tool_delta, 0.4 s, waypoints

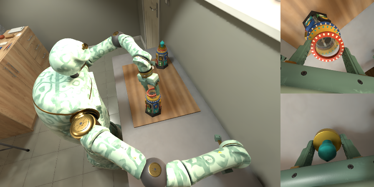R 275 723 109, 0 100 -1, 98 1 19, 58. L 8 574 469, 19 97 -16, 75 -25 -61, 71. Base. Camera 787, -8 78 62, 99 11 0

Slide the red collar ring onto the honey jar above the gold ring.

R500500500500500500490 L500503510527500500490 B500500500
